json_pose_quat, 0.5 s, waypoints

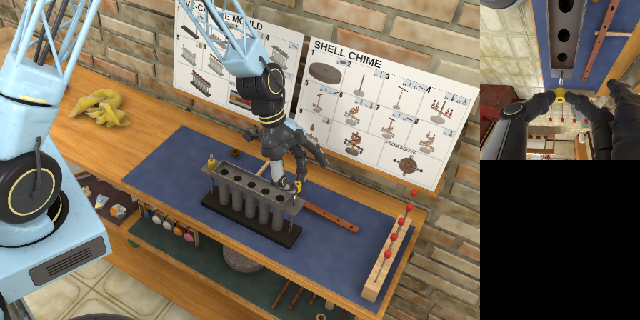R 651 -137 236, 16 -39 -91, 92 39 0, 14, tips 0 -20 176, 30 95 177, 0 18 178, -30 94 176. Camera 79 -702 1078, 42 58 -70, 82 -57 1
{"arm": {"position": [0.651, -0.137, 0.236], "rotation": [0.176, 0.541, 0.813, -0.120], "gripper": 0.014, "thumb": [0.000, -0.020, 0.176], "index": [0.030, 0.095, 0.177], "middle": [0.000, 0.018, 0.178], "ring": [-0.030, 0.094, 0.176]}}

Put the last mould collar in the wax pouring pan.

{"arm": {"position": [0.652, -0.139, 0.232], "rotation": [0.174, 0.543, 0.812, -0.123], "gripper": 0.000, "thumb": [0.000, -0.012, 0.173], "index": [0.030, 0.094, 0.177], "middle": [0.000, 0.006, 0.174], "ring": [-0.030, 0.095, 0.177]}}
